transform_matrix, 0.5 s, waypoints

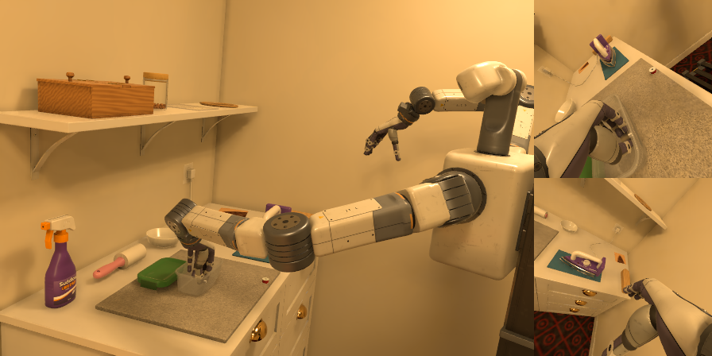R 467 -279 377, 0 0 -100, 100 0 0, 96, tips 15 -12 123, 21 106 124, 4 106 125, -13 107 122, -28 104 102. L 624 378 50, 0 0 -100, -39 92 0, 12, tips 16 -33 124, 21 -60 126, 4 -60 125, -13 -54 121, -28 -56 110. Base. Camera -256 1225 594, 62 -76 -20, -76 -64 9
right matrix: 0.000 1.000 0.000 0.467 1.000 0.000 0.000 -0.279 0.000 0.000 -1.000 0.377; gripper: 0.096; thumb: 0.015 -0.012 0.123; index: 0.021 0.106 0.124; middle: 0.004 0.106 0.125; ring: -0.013 0.107 0.122; little: -0.028 0.104 0.102
left matrix: -0.921 -0.390 -0.002 0.624 -0.390 0.921 0.003 0.378 0.001 0.004 -1.000 0.050; gripper: 0.012; thumb: 0.016 -0.033 0.124; index: 0.021 -0.060 0.126; middle: 0.004 -0.060 0.125; ring: -0.013 -0.054 0.121; little: -0.028 -0.056 0.110
base: 0.000 0.000 0.000

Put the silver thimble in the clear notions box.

right matrix: 0.000 1.000 0.000 0.466 1.000 0.000 0.000 -0.279 0.000 0.000 -1.000 0.377
left matrix: -0.921 -0.390 -0.002 0.624 -0.390 0.921 0.003 0.378 0.000 0.003 -1.000 0.032; gripper: 0.017; thumb: 0.015 -0.029 0.124; index: 0.021 -0.063 0.126; middle: 0.004 -0.064 0.125; ring: -0.013 -0.058 0.121; little: -0.028 -0.060 0.110
